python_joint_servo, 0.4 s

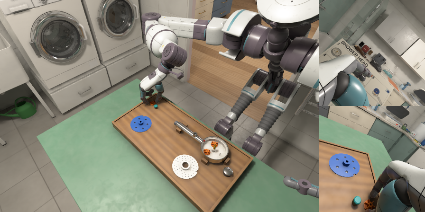R joints 118 74 -77 139 55 -98 93, 589 -322 50, 1 0 -100, 85 -53 1, 16, tips 21 32 153, 23 84 154, 9 54 93. L joints 65 32 14 122 56 -69 75, 758 310 276, 49 -85 -19, -87 -49 -7, 119, tips 21 13 152, 30 -130 154, 6 -130 154. Torso joints 287. Camera 1011 208 701, -46 -52 -71, -72 70 -5
right.servo_j([2.065, 1.293, -1.351, 2.434, 0.963, -1.719, 1.622])
right.gripper.move(0.016)
right.move_thumb(0.021, 0.032, 0.153)
right.move_index(0.023, 0.084, 0.154)
right.move_middle(0.009, 0.054, 0.093)
left.servo_j([1.131, 0.553, 0.247, 2.131, 0.974, -1.212, 1.314])
left.gripper.move(0.119)
left.move_thumb(0.021, 0.013, 0.152)
left.move_index(0.030, -0.130, 0.154)
left.move_middle(0.006, -0.130, 0.154)
torso.move(0.287)

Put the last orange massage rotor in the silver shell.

right.servo_j([2.064, 1.293, -1.352, 2.436, 0.961, -1.718, 1.623])
right.gripper.move(0.002)
right.move_thumb(0.022, 0.042, 0.151)
right.move_index(0.024, 0.075, 0.152)
right.move_middle(0.009, 0.054, 0.088)
